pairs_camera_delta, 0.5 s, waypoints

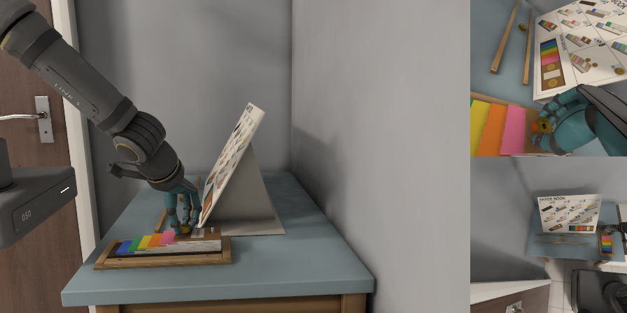R -99 134 673, 2 98 20, 51 -18 84, 17, tips 12 24 104, 21 54 106, 5 53 105. Base. Camera 1101, -3 -98 -20

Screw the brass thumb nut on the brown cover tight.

position x=+1 y=+1 z=-1 rotation rx=+2.4 ry=+71.8 rz=+14.5 grip=-15 thumb thumb_x=+3 thumb_y=+16 thumb_z=-5 index index_x=-2 index_y=-7 index_z=-2 middle middle_x=+0 middle_y=-5 middle_z=-2 | base forward=+0 left=+0 turn_left=+0.0
